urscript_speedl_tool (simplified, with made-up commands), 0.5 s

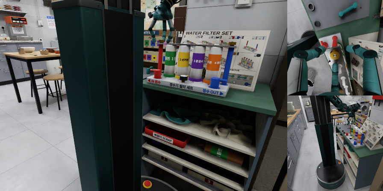R 94 9 856, 1 100 0, 98 -1 21, 64, tips 0 -38 152, 37 22 152, -34 20 153. Base. Camera 983, 1 35 94, 100 -2 0

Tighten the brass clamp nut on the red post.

speedl(in_tool([0.003, -0.001, -0.001, 0.01, 0.00, -0.87]), a=5)
rq_move(164)
set_thumb([0.000, 0.015, 0.000])
set_index([0.000, 0.000, 0.000])
set_middle([0.013, -0.005, 0.000])
set_base([0.000, 0.000, 0.000])
